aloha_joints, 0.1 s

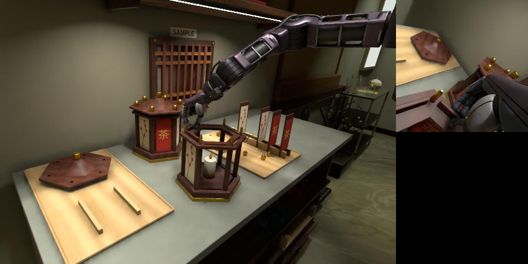R joints 89 13 -116 80 49 -54 88, 598 15 191, 3 0 -100, 100 5 3, 10, tips 13 28 104, 20 51 105, 5 51 105, -9 36 48, -18 35 43. Torso joints 849. Base. Camera 264 618 446, 42 -82 -37, -88 -48 6
[1.550, 0.225, -2.033, 1.399, 0.859, -0.935, 1.540, 0.12, 0.013, 0.028, 0.104, 0.020, 0.051, 0.105, 0.005, 0.051, 0.105, -0.009, 0.036, 0.048, -0.018, 0.035, 0.043, 0.849, 0.000, 0.000, 0.000]

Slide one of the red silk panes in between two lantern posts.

[1.549, 0.224, -2.033, 1.399, 0.858, -0.934, 1.540, 0.22, 0.013, 0.023, 0.104, 0.020, 0.053, 0.105, 0.005, 0.054, 0.105, -0.008, 0.034, 0.052, -0.018, 0.033, 0.047, 0.849, 0.000, 0.000, 0.000]
